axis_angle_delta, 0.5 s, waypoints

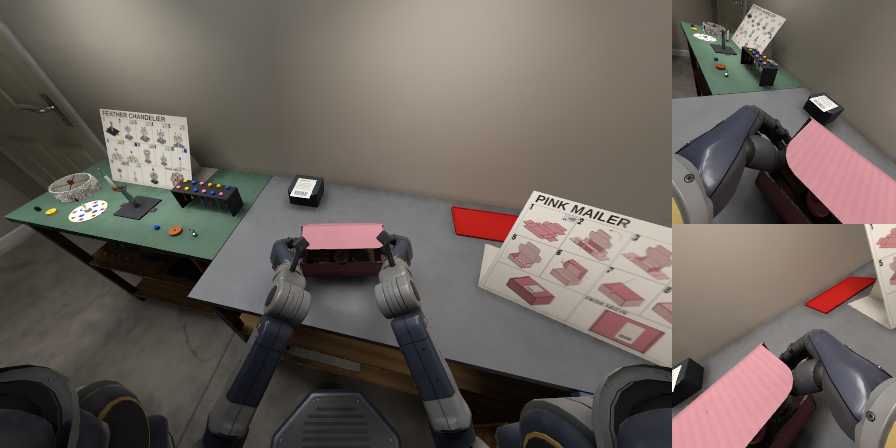R 507 -126 922, 72 40 -57, 49 -87 1, 1, tips 14 39 124, 21 57 126, 4 53 125, -12 48 120, -27 51 109. L 499 94 917, 71 -42 -56, -52 -86 -1, 2, tips 13 -39 124, 22 -58 126, 4 -54 125, -12 -48 120, -28 -52 110. Base. Head 0 47. Camera 110 0 1423, 68 0 -73, 0 -100 0

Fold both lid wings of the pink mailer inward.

right position: 0.1 0.4 -0.3; rotation: 0.10 0.51 0.86 1.2; gripper: 0.0; thumb: 0.0 1.7 -0.6; index: -0.1 -1.5 -0.5; middle: 0.0 -0.4 -0.2; ring: 0.0 0.0 0.0; little: 0.0 0.0 0.0
left position: 0.1 0.2 -0.4; rotation: -0.10 0.55 -0.83 1.3; gripper: 1.1; thumb: 0.0 0.5 0.0; index: 0.0 -0.5 0.0; middle: 0.0 -0.5 0.0; ring: 0.0 -0.5 0.0; little: 0.0 -0.5 0.0
base: 0.0 0.0 0.0
